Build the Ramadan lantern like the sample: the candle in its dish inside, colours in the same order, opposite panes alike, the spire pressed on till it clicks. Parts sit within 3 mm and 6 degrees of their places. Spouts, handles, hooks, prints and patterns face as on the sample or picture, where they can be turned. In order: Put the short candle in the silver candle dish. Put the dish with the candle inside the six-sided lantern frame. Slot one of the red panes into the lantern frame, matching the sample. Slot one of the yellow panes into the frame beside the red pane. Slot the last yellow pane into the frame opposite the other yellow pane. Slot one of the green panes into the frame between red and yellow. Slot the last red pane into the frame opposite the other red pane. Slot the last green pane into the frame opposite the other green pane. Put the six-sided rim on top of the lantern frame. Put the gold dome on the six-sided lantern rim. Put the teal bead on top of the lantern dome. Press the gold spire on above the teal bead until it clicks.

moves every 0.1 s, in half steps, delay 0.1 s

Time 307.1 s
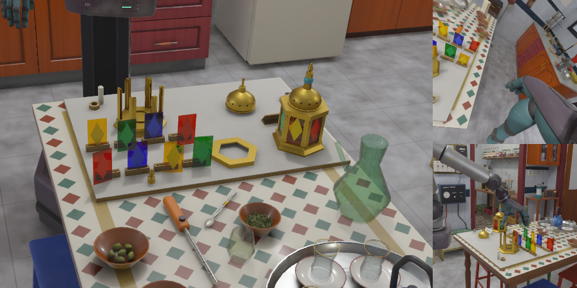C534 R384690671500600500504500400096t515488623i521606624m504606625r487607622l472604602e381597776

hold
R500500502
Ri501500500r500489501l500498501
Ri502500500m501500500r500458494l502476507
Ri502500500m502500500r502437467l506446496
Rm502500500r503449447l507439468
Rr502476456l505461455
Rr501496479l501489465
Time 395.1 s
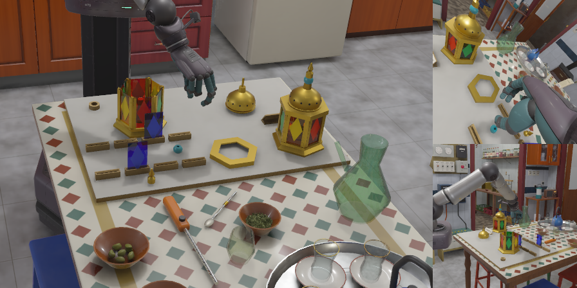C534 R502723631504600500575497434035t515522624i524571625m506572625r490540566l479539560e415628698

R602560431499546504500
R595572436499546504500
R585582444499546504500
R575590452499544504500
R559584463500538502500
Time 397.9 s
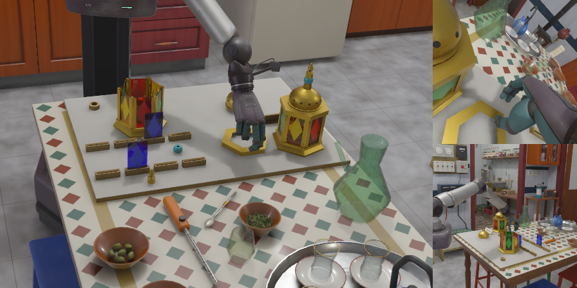C534 R537749625500600500534500406035t515522624i524571625m506572625r490540566l479539560e470652704

R503524513
R501526506t500505500i500496500m500495500
R499524504
R498518502t500505500i500496500m500495500
Rt500504500i500496500m500495500
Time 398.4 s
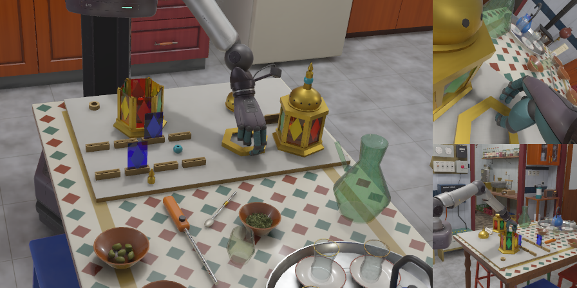C534 R538755627500600500534500406027t515526624i524568625m506568625r490540566l479539560e473655706

R498502502t500504500i500496500m500495500
Rt500504500i500496500m500495500
Rt500504500i500496500m500495500
Rt500499500i500496500m499500500
Rt500501500i499500500m500499500
Rt501510497i499498499m500496498r500500499l500500499
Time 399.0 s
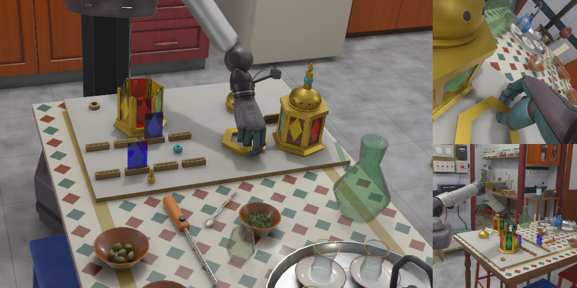C534 R538756627500600500534500406019t515529625i524562626m506563626r490540566l479539560e473656705

Rt502518495i499495498m500492497r500500497l500500497
R498490502t502522493i499491497m499490496l501500497
R498480502t502520493r500500497
R498466502i499491497m500489495r500500497l501501497
R498456502
R500454502m500490496r500500497l500500498
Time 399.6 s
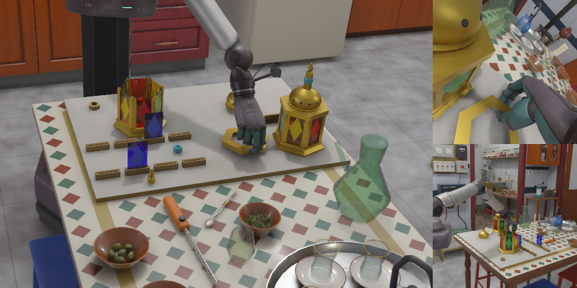C534 R538754627500600500534500406016t515531624i523562625m506562625r491540562l480539556e473654706

R500460502t501520493r500500497l500500498
R500472502
hold
R497494504r499501498l500501498
hold
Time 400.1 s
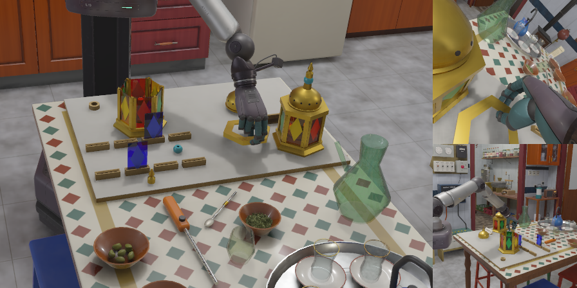C534 R538747627500600500534500406016t516531624i523562625m507561625r491540558l479540553e472650706

hold
Rr500502499l500501499
hold
hold
hold
R500496502
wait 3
R487480505
R474464507502502500500
R453438509
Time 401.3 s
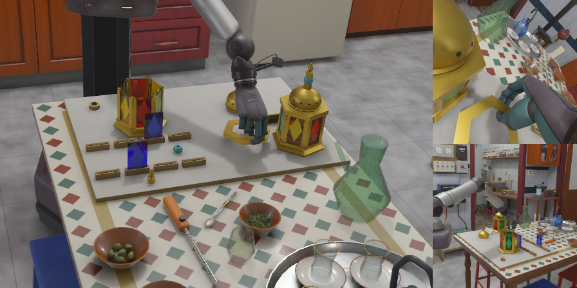C534 R538747627500600500534500406016t516531624i523562625m507561625r490542556l478541551e472649707

R436422513504504501500
R419414516504504501500
R406414521504504501500
R395420523504504501500
R389428524504504501500
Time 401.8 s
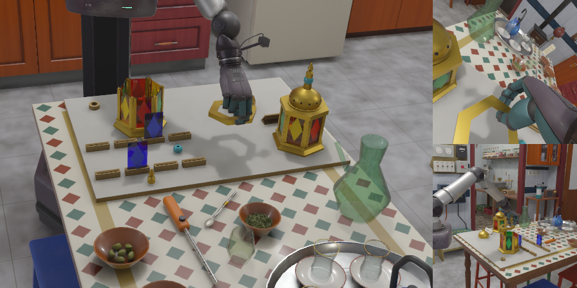C534 R525732630500600501532502405016t516531624i523562625m507561625r490542556l478541551e463632710

R385438525504504501500
R380450526506504501500
R376460526e416440521
R372468527506504501500t500520493r499501499e414446519
R370478526e418454520
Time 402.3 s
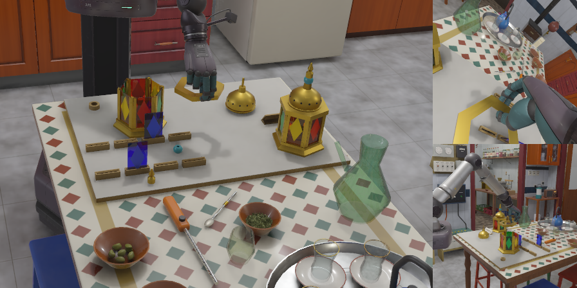C534 R501720634500600504529504404016t516531624i523562625m507561625r490542556l478541551e447614715

R370486528504504501500e422460521
R372500527504502503500e427470518
R378510526504504503500
R399520522504502501500
R423526517504502501500
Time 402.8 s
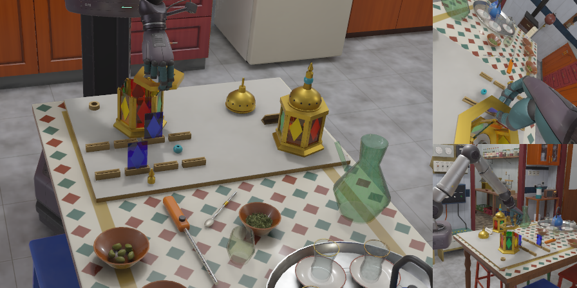C534 R474718640499600506527506404016t515531624i523562625m507562625r489543556l478541551e431606720

R453528511
R476526507
R491518504
hold
hold
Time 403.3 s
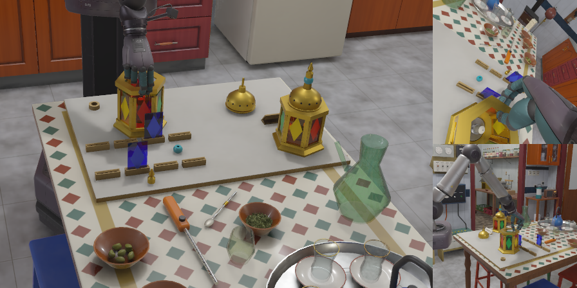C534 R464724642498600508526508404016t515531624i523562625m507562625r489543556l478541551e427606719

hold
hold
R500500502500504502500
R500502502500506502500
R500506502
R500508502
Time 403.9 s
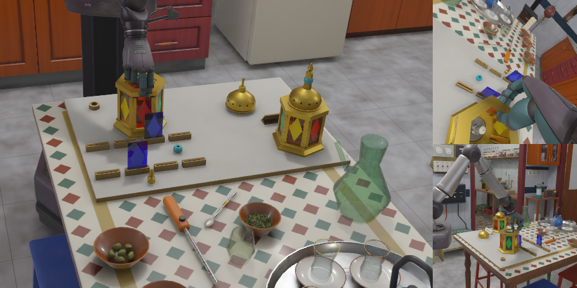C534 R464724642498600507524508403016t515531624i523562625m507562625r489543556l478541551e429606719

R498510502
R500510502
R500510502
R498510502
hold
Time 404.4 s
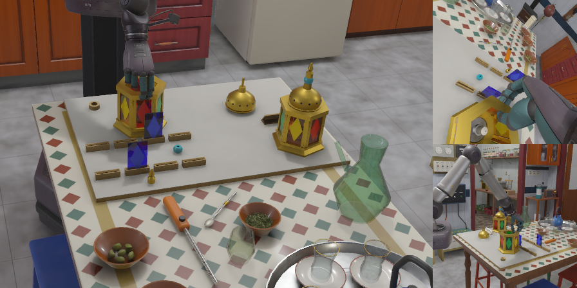C534 R464727642498600507523508403016t515531624i523562625m507562625r489543556l478541551e431607718

hold
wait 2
R500500502t501510497i500496499m499495498
Rt501500500i500499500m500499500
Rt500498500i500502500m500502500
Rt500497500i500505500m500504500
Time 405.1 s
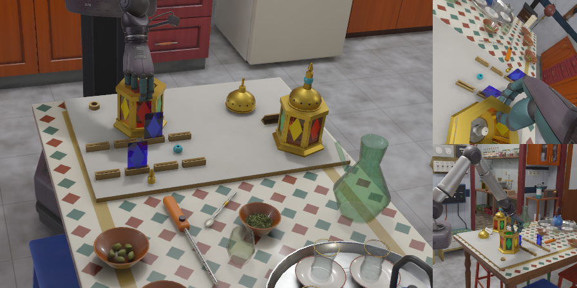C534 R464728641498600507523508403018t515529625i524562625m506562625r489543556l478541551e432608718

Rt500497500m500505500
Ri500502500m500503500
Ri500501500m500502500r500499504l500500502
Rm500501500r500499503l500499503
Rm500501500r500498507l501498506
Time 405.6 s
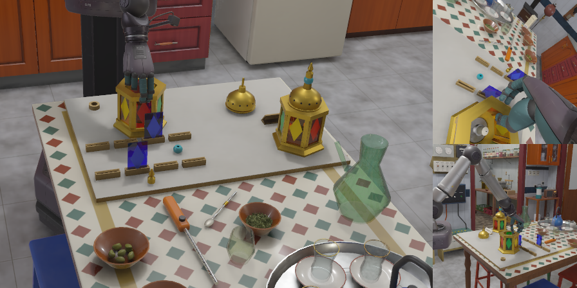C534 R464728642497600508523508403026t515526625i524566625m506567625r490542557l478541552e432608717

Ri500501501r500499504l501498505
Rl500500503
Rr500500502l500500502
hold
Rr500500502
R498496502r500500502l501500501
R498482502l501500501
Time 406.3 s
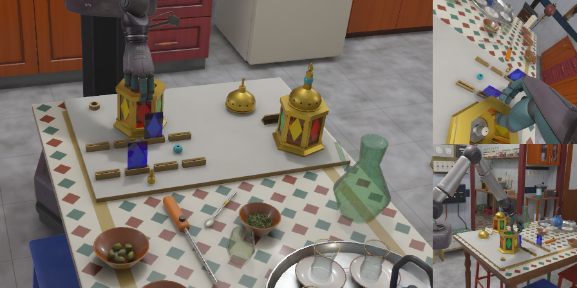C534 R464728642497600508523508403027t515526625i524568626m506568625r490541564l478539558e432608717

R498466502t500497500i500504500m500504500
R503460507
R514464513498502500500t500497500
R536472526498504500500
R559478541498506500500
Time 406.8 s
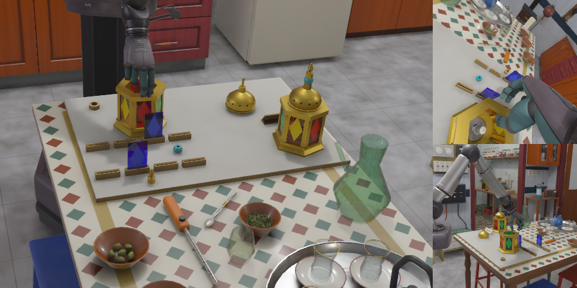C534 R464723642497600507523508403033t515523625i524571626m506571625r490541565l479539559e430605720

R584484556496508499500
R600488568496508499500
R611494574496510499500
R613498576496510499500e591502564
R613504578496510499500
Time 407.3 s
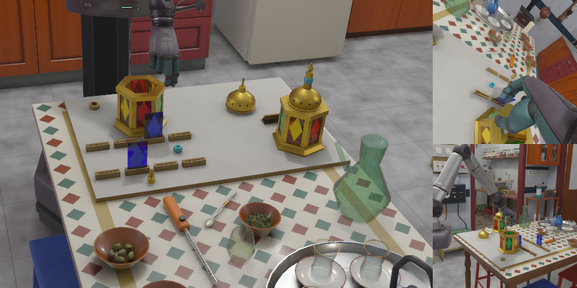C534 R482720653498600505518505402034t515522625i524572626m506572625r490541565l479539559e446603732

R615506577496510499500
R615510577496510499500
R615512577496510499500
R613516578496508499500
R613518576496508499500
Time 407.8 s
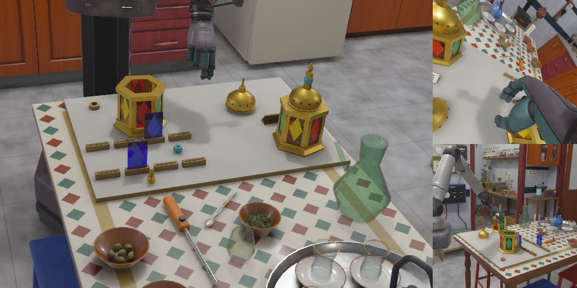C534 R506721669499600503511503401034t515522625i524572626m506572625r490541565l479539559e463606745

R607520573496508499500
R600522568496508499500
R579520555498508498500
R557516540
R530508523
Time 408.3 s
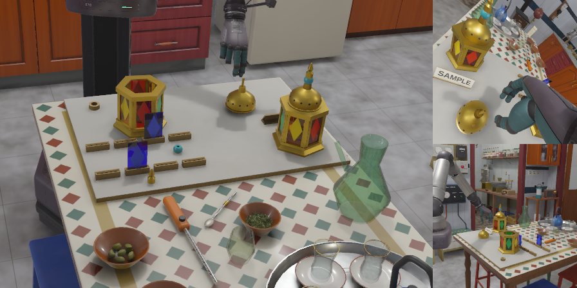C534 R529726684500600500505500400034t515522625i524572626m506572625r490541565l479539559e477613754

hold
hold
R500498502498500500500
hold
hold
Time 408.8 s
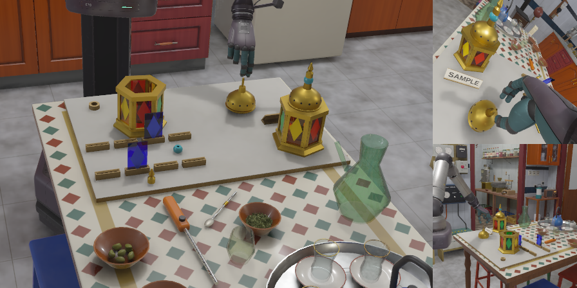C534 R533727686500600500503500400034t515522625i524572626m506572625r490541565l479539559e479614755

hold
R496516501
R496534501
R496554501
R498562502
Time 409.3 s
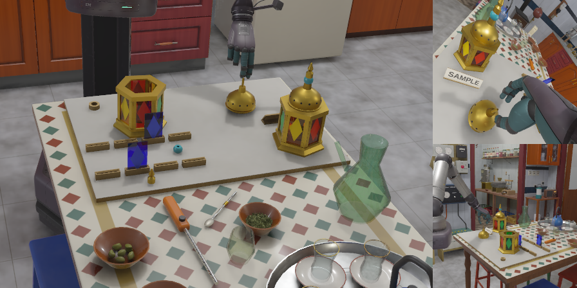C534 R533729686500600500503500400034t515522625i524572626m506572625r490541565l479539559e480616756

R498558502
R500546502500500500500t500507500i500493500m500495500
R500530502
R500518502i500493500m500495500
Rt500505500i500493500m500495500
